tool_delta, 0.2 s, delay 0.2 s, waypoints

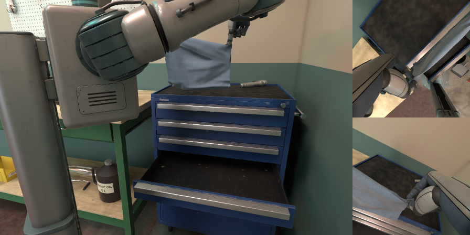R 218 -31 906, -20 96 19, 36 -11 93, 0, tips 11 42 121, 18 54 120, 7 33 70, -8 28 64, -17 31 56. L -31 -78 978, -25 70 -67, -28 -72 -64, 0, tips 16 -44 120, 17 -58 122, 7 -33 70, -8 -29 64, -17 -31 56. Camera 606, -1 30 95, 100 2 0

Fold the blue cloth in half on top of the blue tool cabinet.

R498490500503500499500t506514494i502487496m500500499r500500498l500500502 L502506509494493502500t503477487i504529487m500500500r500500499l501500501
